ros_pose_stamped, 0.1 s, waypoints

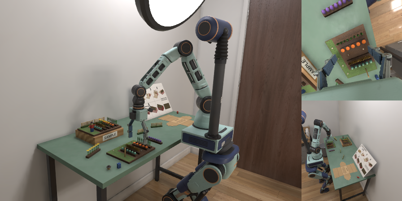R 279 349 66, 0 0 -100, -99 12 0, 115. Base. Camera -480 1224 554, 59 -77 -22, -79 -62 3
pose: {position: {x: 0.2793, y: 0.3492, z: 0.0663}, orientation: {x: -0.664, y: 0.747, z: 0.001, w: 0.003}}
gripper: {position: 0.1148}
base: {forward: 0.0000, left: 0.0000, turn_left: 0.000}

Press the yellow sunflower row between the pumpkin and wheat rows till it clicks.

pose: {position: {x: 0.2956, y: 0.3683, z: 0.0808}, orientation: {x: -0.604, y: 0.797, z: 0.001, w: 0.003}}
base: {forward: -0.0001, left: 0.0005, turn_left: 0.000}
